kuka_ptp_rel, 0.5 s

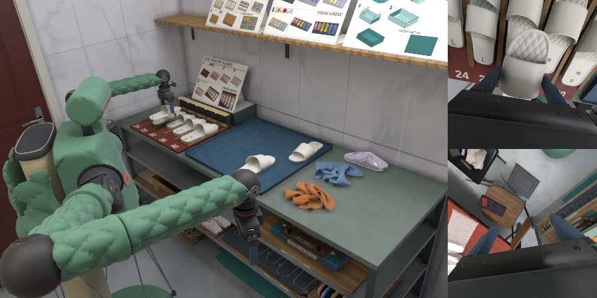R joints 22 114 -16 125 113 -83 26, 490 -552 276, 0 0 -100, 0 100 0, 110. L joints 89 112 -85 105 -89 93 23, 391 855 149, 0 0 -100, 49 -87 0, 83. Torso joints 591. Base. Camera 297 -1325 1043, 17 86 -49, 97 -23 -8

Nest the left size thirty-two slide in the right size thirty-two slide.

L: PTP_REL {A1 -1.29, A2 0.57, A3 -8.08, A4 -1.81, A5 -1.75, A6 -9.09, A7 -2.43}
L: GRIP(75.2)
SET_base({forward 0.1, left 0.0, turn_left 0.04})
